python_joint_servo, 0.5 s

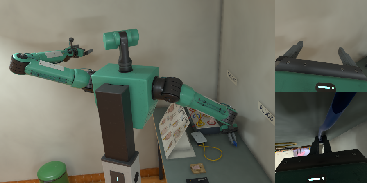R joints 38 46 -63 60 47 -113 -21, 441 -568 15, -67 -43 -60, 54 -84 0, 13. L joints 55 137 -52 138 -26 -9 -51, 421 500 635, 100 -3 -7, -5 -97 -22, 110. Torso joints 761. Base. Camera -1217 -631 1165, 83 37 -42, 38 -92 -7
right.servo_j([0.670, 0.800, -1.094, 1.043, 0.828, -1.964, -0.359])
right.gripper.move(0.013)
left.servo_j([0.953, 2.389, -0.911, 2.416, -0.448, -0.157, -0.890])
left.gripper.move(0.110)
torso.move(0.761)
base.move(0.000, 0.000, 0.000)

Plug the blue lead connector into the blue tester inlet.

right.servo_j([0.624, 1.060, -0.953, 1.506, 0.996, -1.823, -0.357])
right.gripper.move(0.000)
left.servo_j([0.954, 2.390, -0.910, 2.415, -0.447, -0.156, -0.890])
